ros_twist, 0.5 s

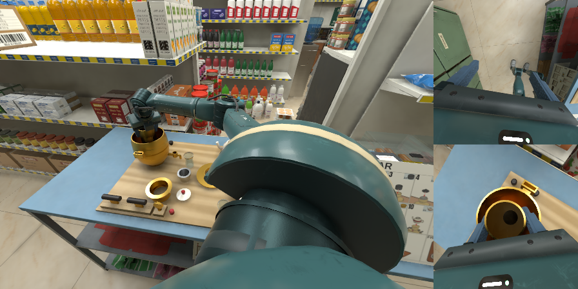R 625 -479 984, 45 -22 -86, -44 -90 0, 68. L 452 369 1133, 0 0 -100, 0 -100 0, 110. Base. Head -63 38. Camera 69 -77 1387, 36 -70 -62, -89 -46 0

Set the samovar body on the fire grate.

right_twist: {linear: {x: -0.009, y: -0.004, z: 0.140}, angular: {x: -0.01, y: 0.01, z: -0.19}}
right_gripper: {position: 0.058}
left_twist: {linear: {x: 0.000, y: 0.000, z: 0.000}, angular: {x: 0.00, y: 0.00, z: 0.00}}
left_gripper: {position: 0.110}
cmd_vel: {linear: {x: 0.000, y: 0.000}, angular: {z: 0.000}}
head: {pan: 0.00, tilt: 0.00}
